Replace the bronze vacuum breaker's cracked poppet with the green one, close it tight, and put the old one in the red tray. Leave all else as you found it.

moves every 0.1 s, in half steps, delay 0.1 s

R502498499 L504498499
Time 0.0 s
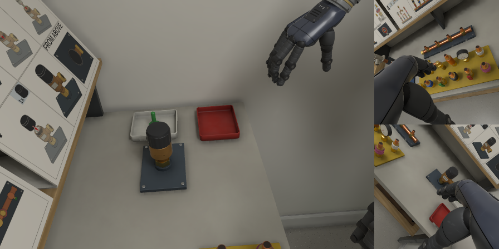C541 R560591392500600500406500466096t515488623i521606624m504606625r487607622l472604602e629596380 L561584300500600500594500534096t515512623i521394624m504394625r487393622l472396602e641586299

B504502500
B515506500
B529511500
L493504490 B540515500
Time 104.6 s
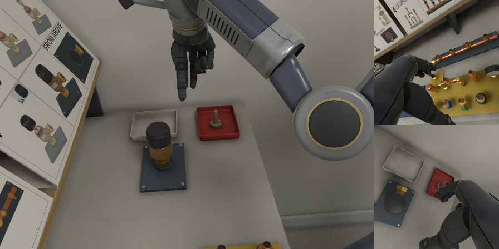C541 R498591384495594466513534593082t515498624i524596626m506595625r490540566l479539559e547570328 L535584277500600500594500534096t515512623i521394624m504394625r487393622l472396602e615586277

hold
hold
hold
hold
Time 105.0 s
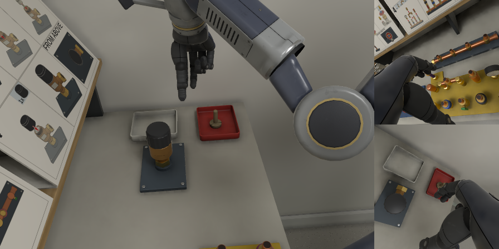C541 R498591384495594466513534593082t515498624i524596626m506595625r490540566l479539559e547570328 L535584277500600500594500534096t515512623i521394624m504394625r487393622l472396602e615586277

done
